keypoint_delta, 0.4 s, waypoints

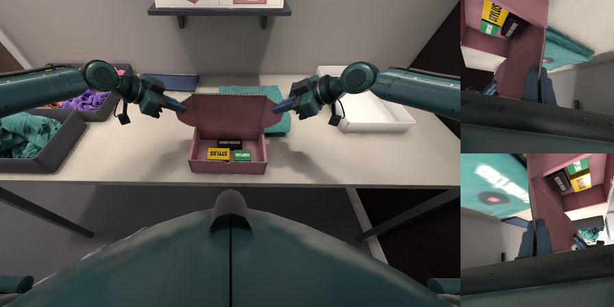R 140 354 446, -65 67 36, -40 10 -91, 2. L -147 355 453, 65 67 36, -40 -10 91, 2. Base. Head 0 52. Camera 530, 0 79 62, 100 0 0

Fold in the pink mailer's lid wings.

R484507468524493533519491546 L517506470473496533477495546 B500500500 E500500
